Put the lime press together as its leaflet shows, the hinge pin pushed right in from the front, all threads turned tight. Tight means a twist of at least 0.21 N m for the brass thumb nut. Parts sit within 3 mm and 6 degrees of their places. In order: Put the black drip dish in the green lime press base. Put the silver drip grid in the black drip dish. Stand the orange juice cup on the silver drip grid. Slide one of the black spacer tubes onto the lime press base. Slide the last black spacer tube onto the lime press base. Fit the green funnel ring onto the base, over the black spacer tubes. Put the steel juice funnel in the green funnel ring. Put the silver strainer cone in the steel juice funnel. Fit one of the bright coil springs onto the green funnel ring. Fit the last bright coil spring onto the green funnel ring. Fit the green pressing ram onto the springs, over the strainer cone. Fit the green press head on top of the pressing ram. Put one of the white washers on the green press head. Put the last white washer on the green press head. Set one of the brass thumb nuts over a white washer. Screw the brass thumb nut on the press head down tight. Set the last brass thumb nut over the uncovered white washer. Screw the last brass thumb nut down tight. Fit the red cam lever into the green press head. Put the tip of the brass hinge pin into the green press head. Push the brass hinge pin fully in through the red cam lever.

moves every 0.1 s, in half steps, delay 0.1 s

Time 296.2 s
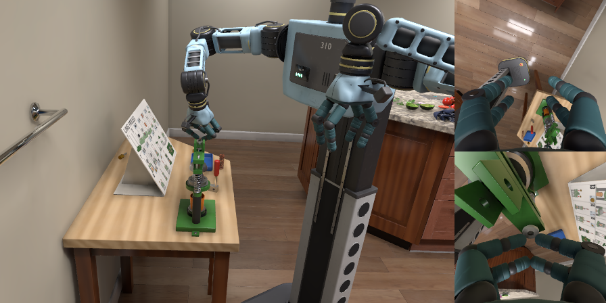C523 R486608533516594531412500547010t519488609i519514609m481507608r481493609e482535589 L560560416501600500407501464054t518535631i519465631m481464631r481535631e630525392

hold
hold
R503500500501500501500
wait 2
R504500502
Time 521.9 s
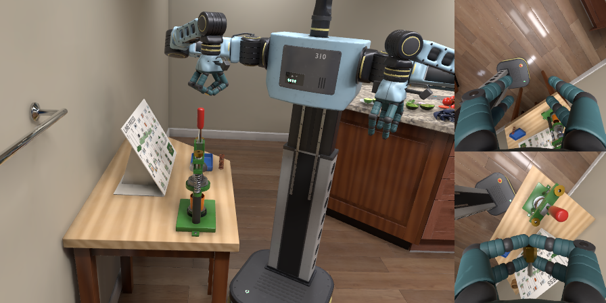C523 R490569526499600500423500436000t519492607i519505607m481509609r481490609e456539593 L609572476501600500436501423054t518535631i519465631m481464631r481535631e681538489

R562502443499450499500e509486418
R550534454500452500500e510498437
R538572465500446500500e507522455
R528606474499438499500e507536475
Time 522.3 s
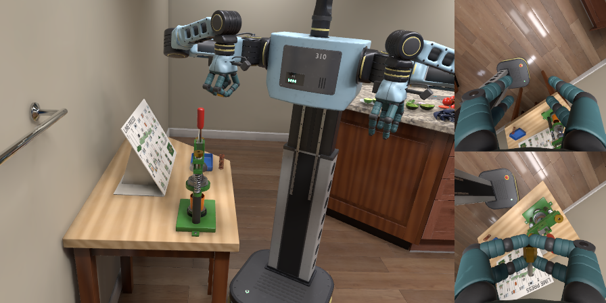C523 R500570517500600500444500417000t519492607i519505607m481509609r481490609e457537577 L609572476501600500436501423054t518535631i519465631m481464631r481535631e682538489

R518632484499430499500
R512644492499426499500
R507640499499428499500
R503630503497436500500
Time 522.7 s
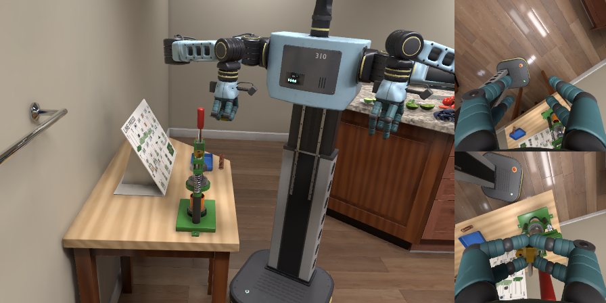C523 R503589513500600501477501403000t519492607i519505607m481509609r481490609e458543574 L609572476501600500436501423054t518535631i519465631m481464631r481535631e682537489

R501610504497454500500
R500590506497472500500
R500558506
hold
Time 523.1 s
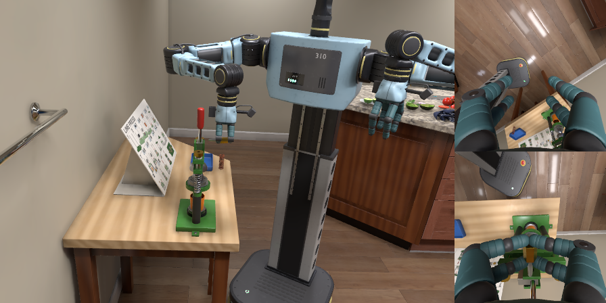C523 R503607513500600500502500400000t519492607i519505607m481509609r481490609e459550575 L609572476501600500436501423054t518535631i519465631m481464631r481535631e682537489

R500512503
hold
hold
hold
